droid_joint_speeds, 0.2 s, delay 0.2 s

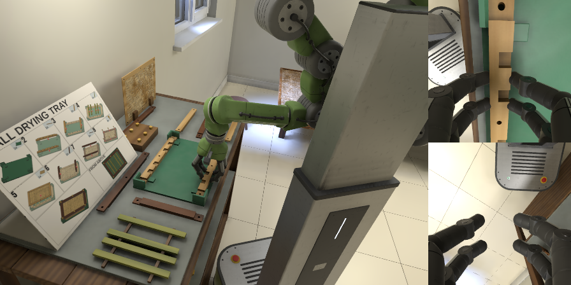R joints -4 -63 37 133 128 137 38, 192 -189 126, 0 0 -100, -7 100 0, 33, tips 18 -25 147, 18 24 147, -18 24 147, -18 -24 147. L joints 86 -53 25 125 144 117 -67, 104 331 48, 6 3 -100, 52 85 6, 17, tips 19 16 145, 18 -17 146, -18 -16 146, -18 17 145. Torso joints 797. Base. Camera -571 573 665, 78 -29 -56, -28 -95 10

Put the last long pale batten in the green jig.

[0.00, 0.00, 0.00, 0.00, 0.00, 0.00, 0.00, 0.74, 0.000, 0.000, 0.000, 0.000, 0.000, 0.000, 0.000, 0.000, 0.000, 0.000, 0.000, 0.000, -0.01, 0.02, -0.04, -0.03, 0.03, -0.07, 0.04, 0.98, 0.000, 0.032, 0.027, 0.000, -0.040, 0.043, 0.000, -0.037, 0.042, 0.000, 0.037, 0.042, 0.000, 0.000, 0.000, 0.00]
